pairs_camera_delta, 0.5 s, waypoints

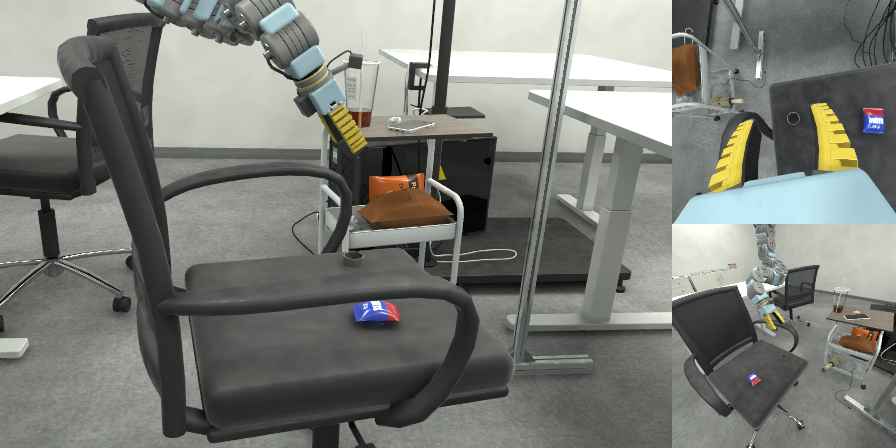R 27 -153 1185, 48 73 49, 38 33 -86, 64. Base. Camera 1012, 4 -94 -34

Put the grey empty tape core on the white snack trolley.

position x=-4 y=+115 z=+42 rotation rx=+0.0 ry=+0.1 rz=-0.1 grip=-1 | base forward=+0 left=+0 turn_left=+0.0
